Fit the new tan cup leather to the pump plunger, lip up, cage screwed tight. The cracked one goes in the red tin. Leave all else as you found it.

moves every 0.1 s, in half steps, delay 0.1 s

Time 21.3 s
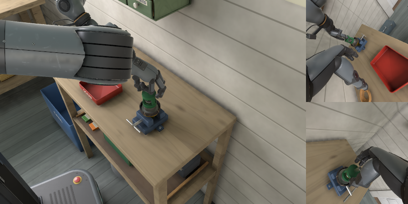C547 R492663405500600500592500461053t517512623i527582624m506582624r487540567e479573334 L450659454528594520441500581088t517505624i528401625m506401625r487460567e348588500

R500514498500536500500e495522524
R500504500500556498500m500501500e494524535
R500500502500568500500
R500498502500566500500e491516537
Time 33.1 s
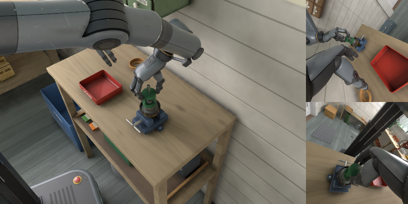C547 R492664405500600500406500466043t517516623i526576624m506576624r486543556e476569356 L450659454528594520441500581088t517505624i528401625m506401625r487460567e349588500

Rt500511498i500495499m500495499
Rt500504500i500498500m500498500
R498498500500502500500t500499500i500501500m500501500
R498498500500508500500t500499500i500501500m500501500
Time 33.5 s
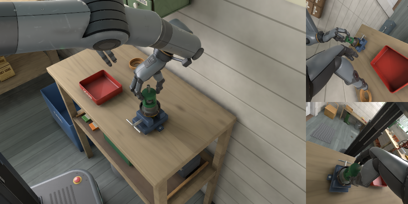C547 R492664405500600500406500467045t517515624i526576625m506576624r486543556e476569356 L450659454528594520441500581088t517505624i528401625m506401625r487460567e349588500

R500500500500518500500t500499500i500502500m500502500
R500500500500546500500t500498500i500503500m500503500
R500500500500576498500t500497500i500503500m500503500
R500500498500598498500
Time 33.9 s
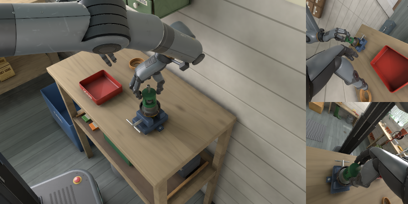C547 R492664405500600500400500499050t517512624i527579625m506579624r486543556e478569349 L450659455528594520441500581088t517505624i528401625m506401625r487460567e348588500

R500500496502608500500t500499500r500499503
R500500496502612500500i500501500m500501500r500498506
R500498500502614500500t500501500r500498508
R500498502502614500500m500501500
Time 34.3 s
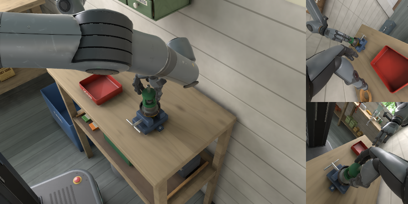C547 R492664405500600499430501572052t517511624i527580625m506580624r487541561e480564328 L450659454528594520441500581088t517505624i528401625m506401625r487460567e349588500

R500498500502614500500r500500505
R498498500502614500500r500500503
R500498500502612498500
R500500502500612498500
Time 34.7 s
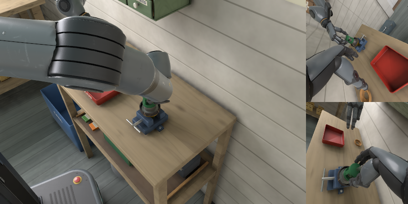C547 R492664405500600500507500600052t517512624i527581625m506581624r487540566e478558316 L450659454528594520441500581088t517505624i528401625m506401625r487460567e349588500

R500498502500614500500e503472525
R500498500500614500500e503512510
R500502496498612498500
R499504494498612498500
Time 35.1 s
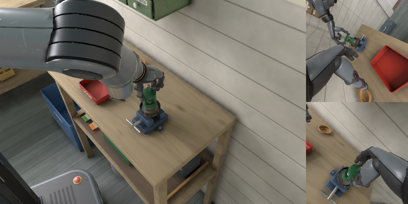C547 R492664405499600501578500562052t517512624i527581625m506581624r487540566e479558320 L450659455528594520441500581088t517505624i528401625m506401625r487460567e349588500

R499502496498612498500
R498500500498612500500e506542569
R500500502498614500500
R500500500498614498500e497542574
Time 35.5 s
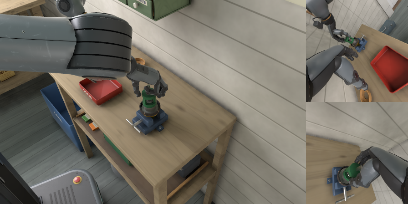C547 R493664405499600501599501483052t517512624i527581625m506581624r487540566e480567332 L450659454528594520441500581088t517505624i528401625m506401625r487460567e349588500

R498500500498612500500
R500498500498612500500
R498500498498604500500e487532559
R498500500498566500500
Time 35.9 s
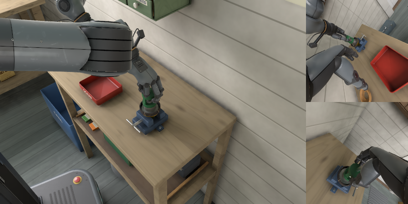C547 R492664404500600501556501417052t517512624i527581625m506581624r487540566e478576345 L450659454528594520441500581088t517505624i528401625m506401625r487460567e349588500

R500498502498524500500
hold
hold
Rt500503500i500497500m500497500
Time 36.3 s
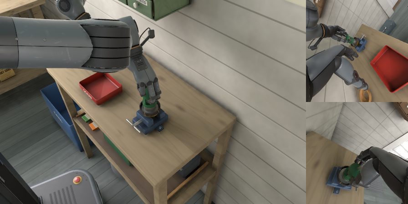C547 R492664405500600500547500412052t517512624i527581625m506581624r487540566e477576347 L450659454528594520441500581088t517505624i528401625m506401625r487460567e349588500

R500500500500498500500t500505500i500495500m500495500
R500500502500494500500t500505500
R500500500500484500500t500501500i500500501m500501500
R500498500500454500500t501511499i500495500m500496499r500500499
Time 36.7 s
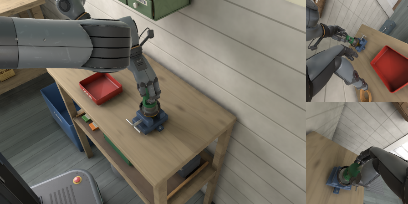C547 R492664405500600500552500414046t517515624i526578625m506577625r487540566e478576346 L450659455528594520441500581088t517505624i528401625m506401625r487460567e349588500

R500498498500422500500t502522496i499489498m500490497r500500497e510470465
R500500498500402500500t502528493i499486497m500487496e512458453
R500500498500392500500t501524495i499489498m500490498r500500497
R500498498500388500500i499488498m500489498r500500497e508450438
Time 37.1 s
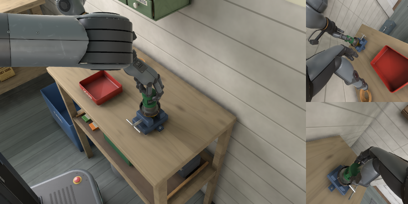C547 R492664405500600500594500465042t517518623i526576625m506576624r487540563e480568337 L450659455528594520441500581088t517505624i528401625m506401625r487460567e349588500

R500498498500388500500t501520496i499489498m500490498
R500498498502388500500t501518496i499491498m500491498r500500497e497456429
R500500500502386500500t500515497i499492499m500493498r500500497
R500500500500386500500t500514498i500493499m500494499
